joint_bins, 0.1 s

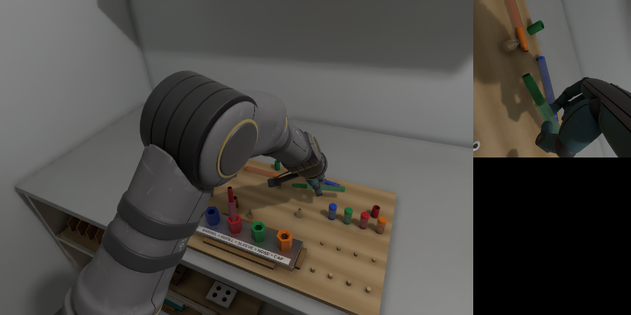R joints 27 33 18 103 -48 7 8, 578 -108 844, 9 -33 -94, 96 27 0, 4, tips 15 26 90, 16 49 92, 5 36 54. Torso joints 492. Base. Camera 23 -215 1354, 69 42 -59, 46 -89 -9

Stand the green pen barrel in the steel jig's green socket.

151 130 153 128 135 135 115 0 128 128 128 128 128 128 128 128 128 128 128 128 128
